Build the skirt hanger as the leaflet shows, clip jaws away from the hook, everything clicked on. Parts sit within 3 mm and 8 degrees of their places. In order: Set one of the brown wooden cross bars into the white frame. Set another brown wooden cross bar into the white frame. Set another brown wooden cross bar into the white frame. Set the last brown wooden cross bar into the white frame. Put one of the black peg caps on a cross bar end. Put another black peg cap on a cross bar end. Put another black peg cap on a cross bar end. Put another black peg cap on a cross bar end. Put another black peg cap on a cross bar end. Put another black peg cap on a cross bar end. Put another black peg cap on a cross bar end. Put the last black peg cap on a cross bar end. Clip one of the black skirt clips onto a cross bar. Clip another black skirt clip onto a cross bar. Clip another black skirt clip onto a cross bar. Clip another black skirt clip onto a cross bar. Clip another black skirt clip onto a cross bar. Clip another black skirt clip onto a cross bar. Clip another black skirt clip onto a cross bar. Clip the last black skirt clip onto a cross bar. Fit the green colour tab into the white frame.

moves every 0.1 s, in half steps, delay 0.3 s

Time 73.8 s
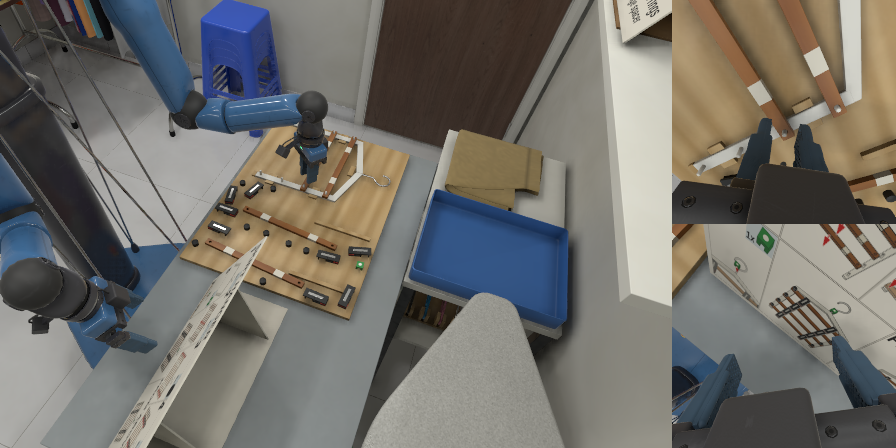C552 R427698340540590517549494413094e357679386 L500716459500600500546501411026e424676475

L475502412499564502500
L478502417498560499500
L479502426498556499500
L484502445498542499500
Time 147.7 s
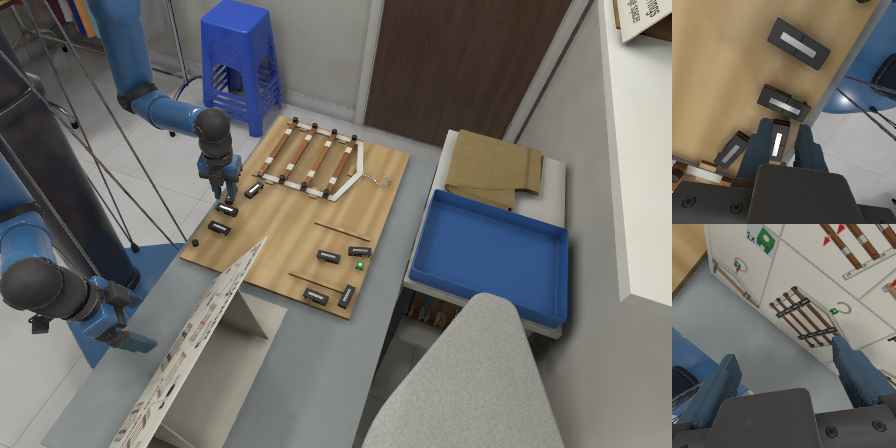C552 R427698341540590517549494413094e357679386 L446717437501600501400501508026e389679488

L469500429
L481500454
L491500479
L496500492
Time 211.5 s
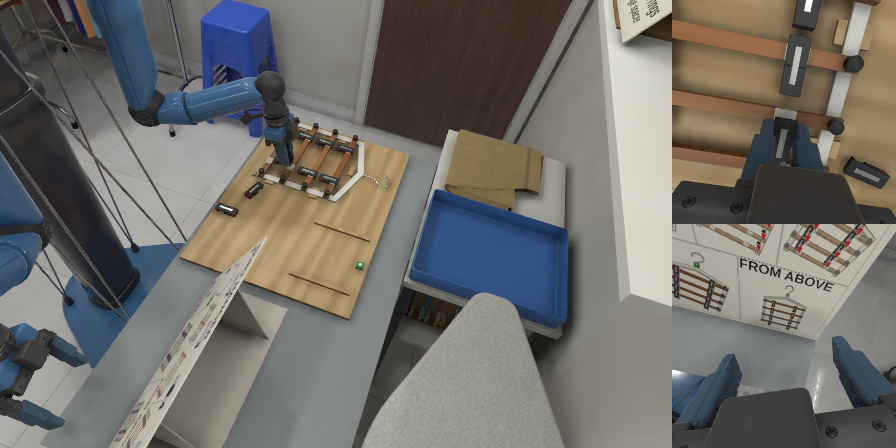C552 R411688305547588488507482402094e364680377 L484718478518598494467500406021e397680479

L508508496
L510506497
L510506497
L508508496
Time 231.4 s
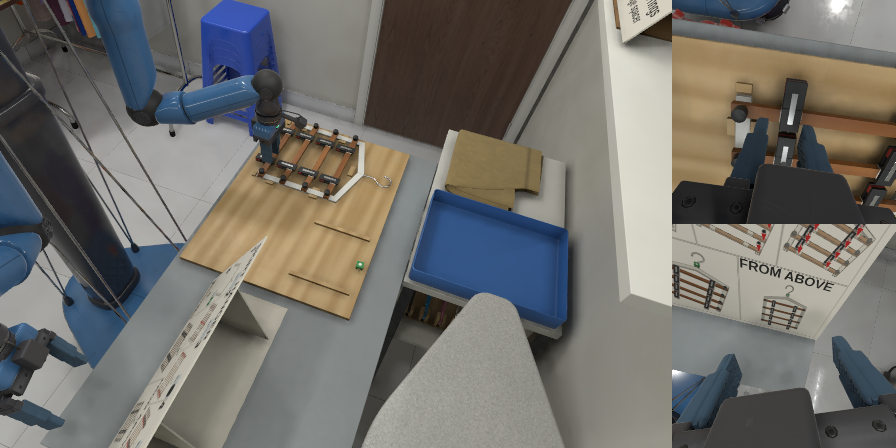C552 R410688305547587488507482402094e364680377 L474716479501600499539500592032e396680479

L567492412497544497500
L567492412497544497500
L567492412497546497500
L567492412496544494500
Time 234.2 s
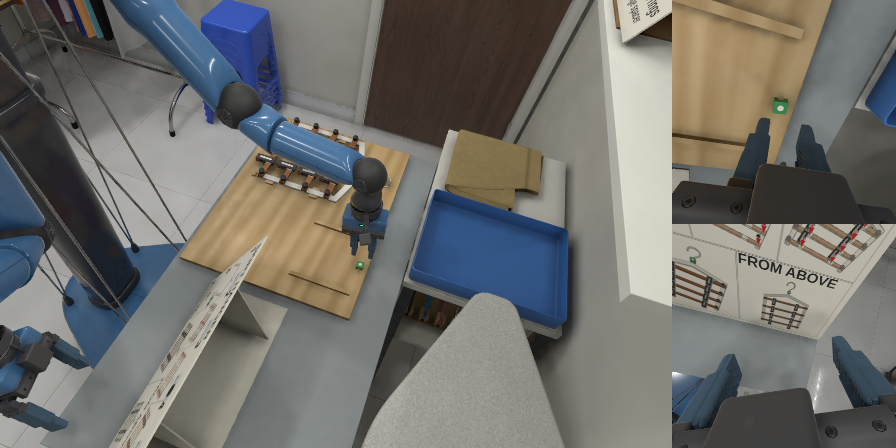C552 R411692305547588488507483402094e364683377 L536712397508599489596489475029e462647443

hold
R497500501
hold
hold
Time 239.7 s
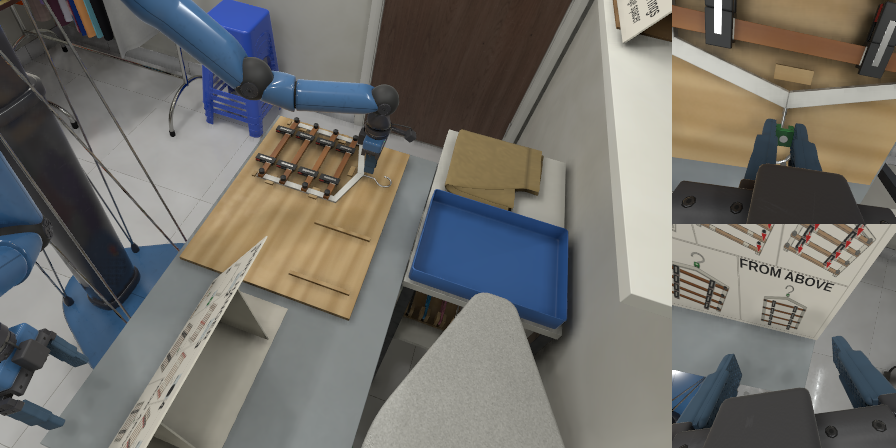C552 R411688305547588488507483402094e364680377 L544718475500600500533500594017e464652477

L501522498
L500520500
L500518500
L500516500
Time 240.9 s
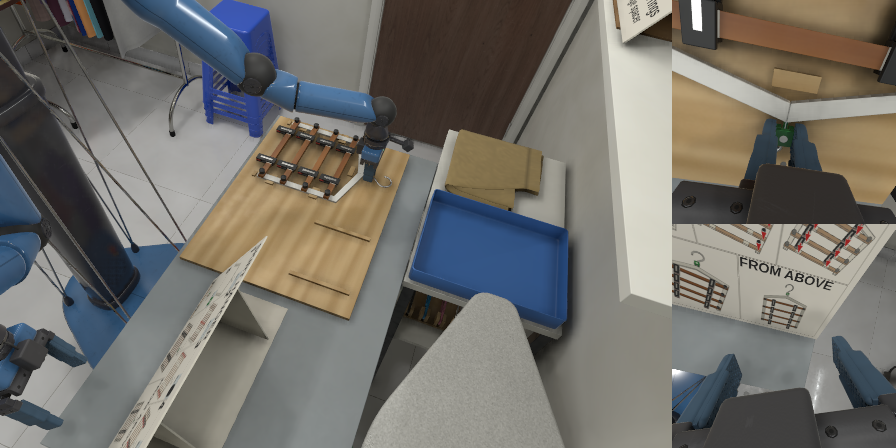C552 R410688305547587488507482402094e364680377 L544726475501600500533499594017e467650477

hold
hold
hold
hold
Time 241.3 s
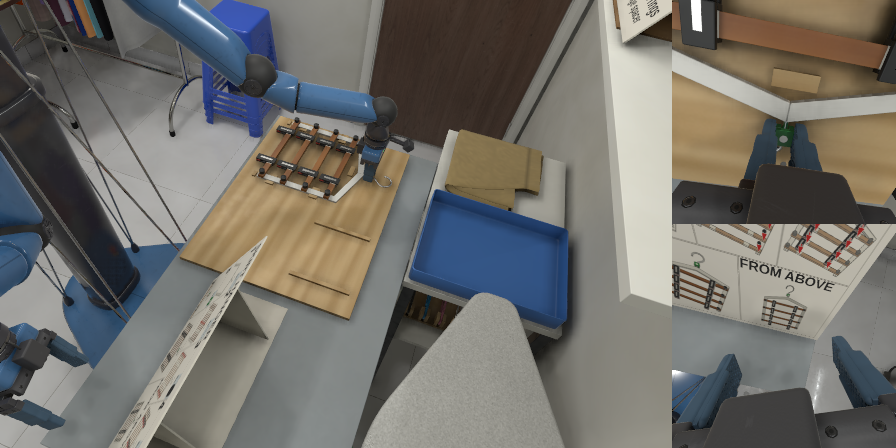C552 R411688305547588488507483402094e364680377 L544726475500600500534500594028e466650477

hold
hold
L500482500
L497462501500498500508
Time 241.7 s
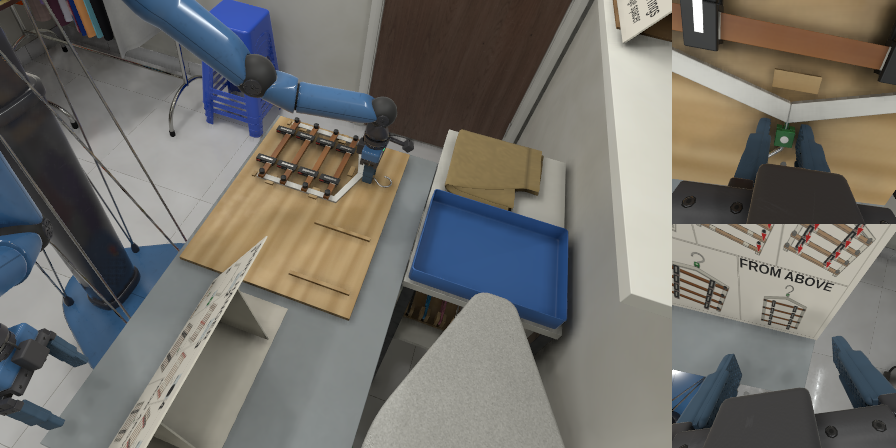C552 R410688305547587488507482402094e364680377 L544726475500600500534500594028e466650477

L482444502501498498500
L465432502500500496526
L448432502498502493500
L431440502499500491500
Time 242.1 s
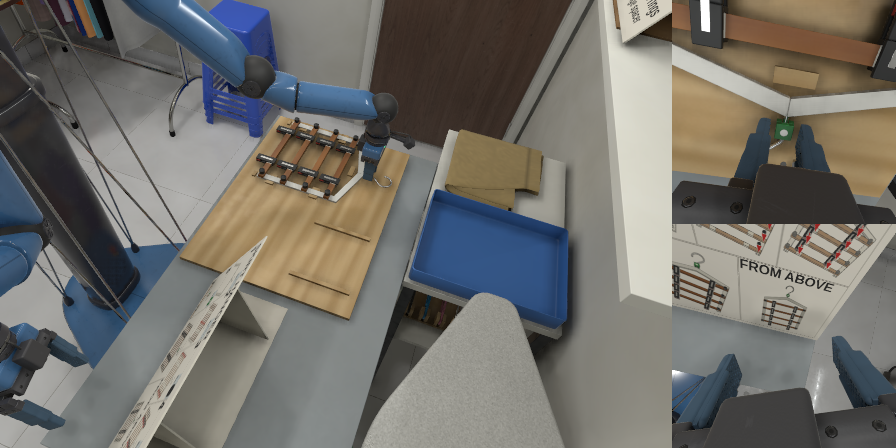C552 R411688305547588488507482402094e364680377 L544722475500600500534500594028e465652477

L420446502500500489518
L409442502500500489500
L399436503500500487520
L399434503500500478500
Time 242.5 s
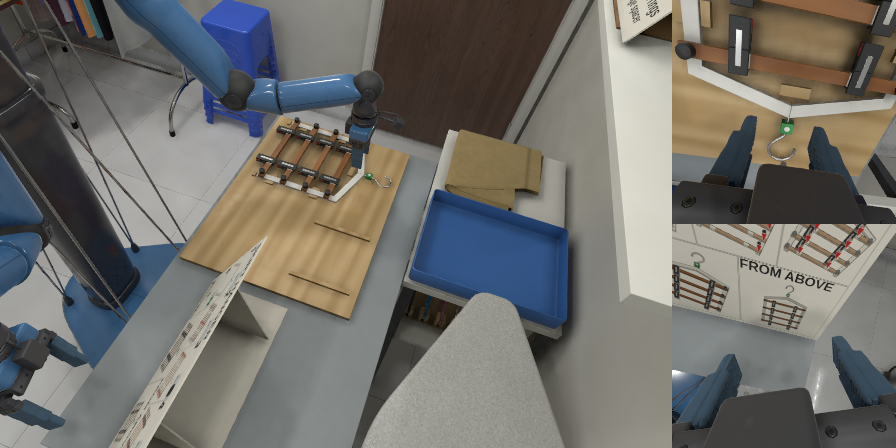C552 R411688305547588488507483402094e364680377 L533708475506600499534499594054e451663478

L407438504500500472508
L428452503498500476500
L455470500499500485500
L480486501500500494500
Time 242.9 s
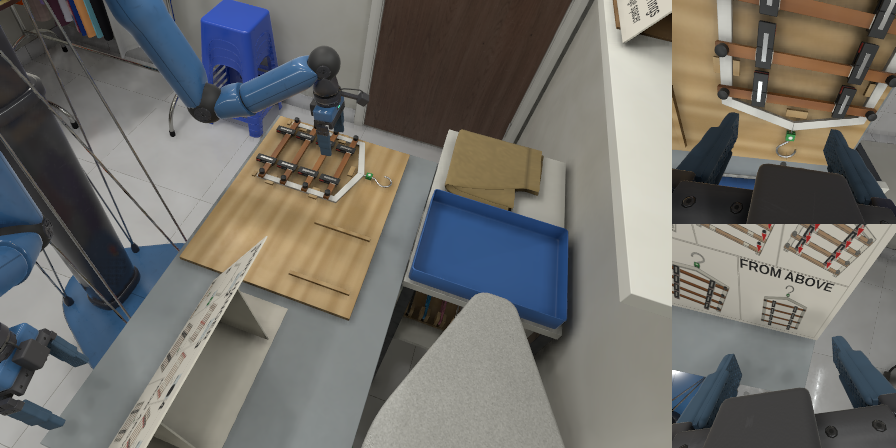C552 R411688305547588488507483402094e364680377 L510692476522598499533493594093e425676478

hold
hold
hold
hold
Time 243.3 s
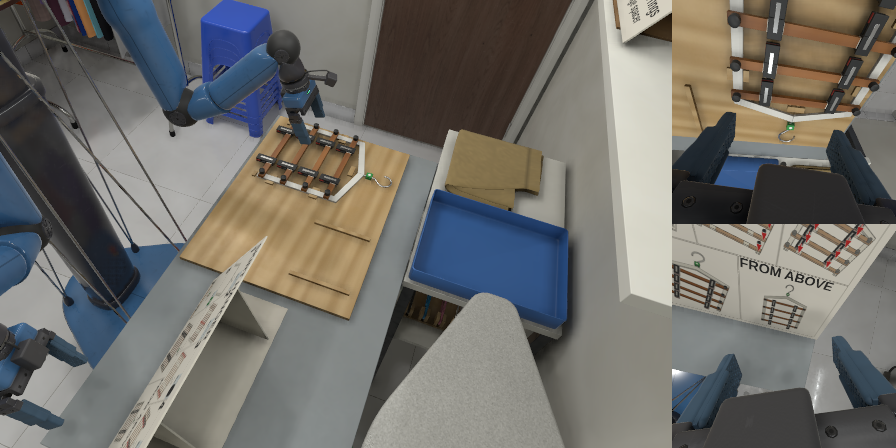C552 R410688305547587488507482402094e364680377 L502686476532595499532490594094e418678479

hold
hold
hold
hold
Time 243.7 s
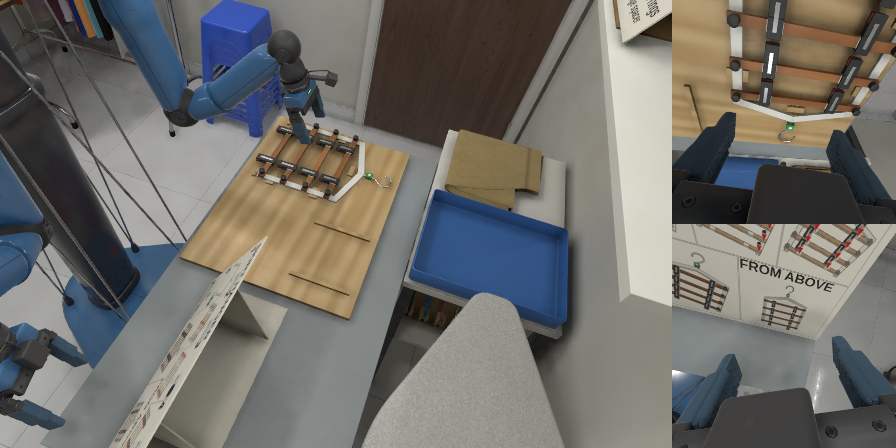C552 R411688305547588488507482402094e364680377 L502686476532595499532490594094e419678479

hold
hold
hold
hold
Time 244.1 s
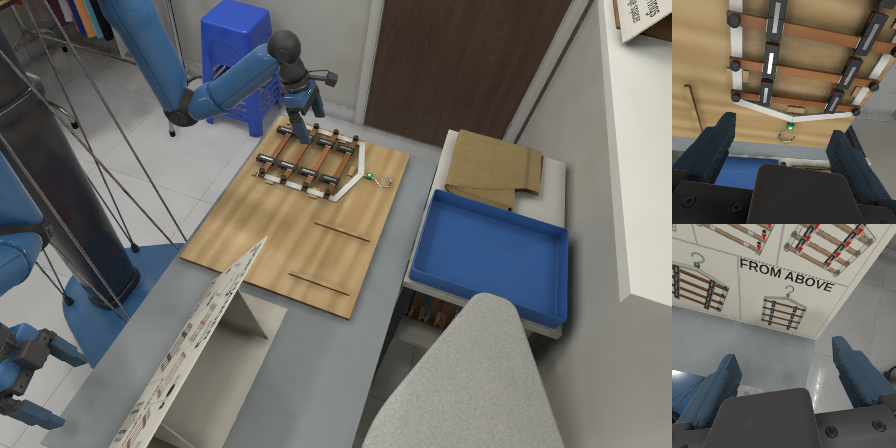C552 R411688305547588488507483402094e364680377 L502686476532595499532490594094e419678479

hold
hold
hold
hold
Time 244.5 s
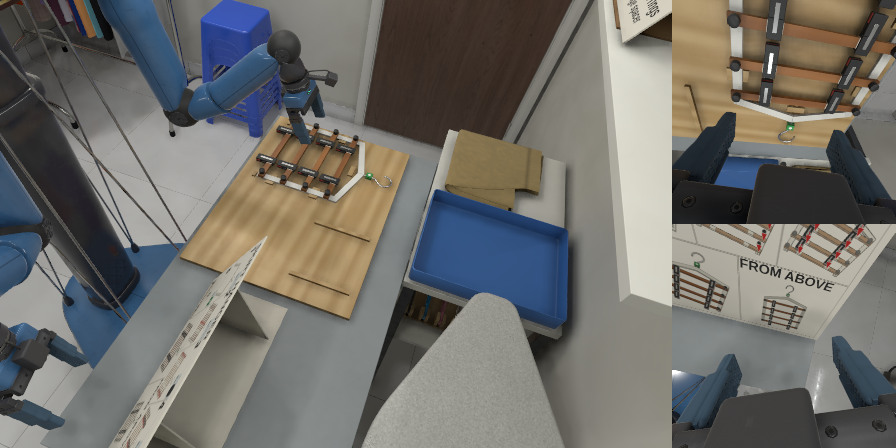C552 R411688305547588488507483402094e364680377 L502686476532595499532490594094e419678479

hold
hold
hold
hold
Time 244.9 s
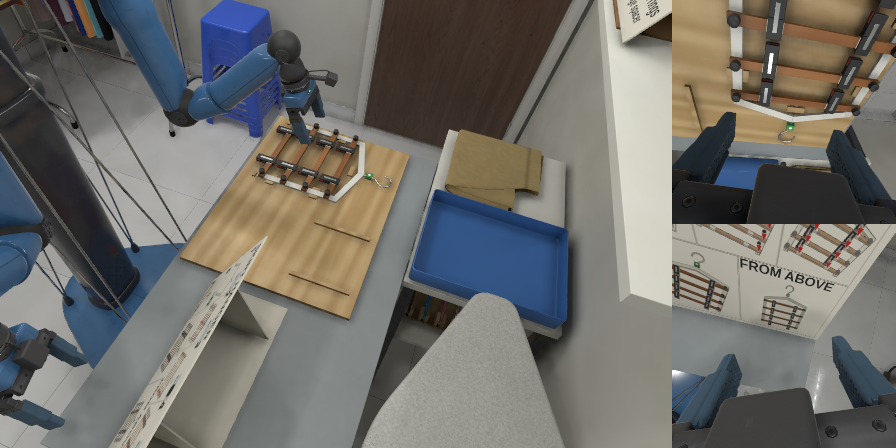C552 R411688305547588488507483402094e364680377 L502686476532595499532490594094e419678479

done
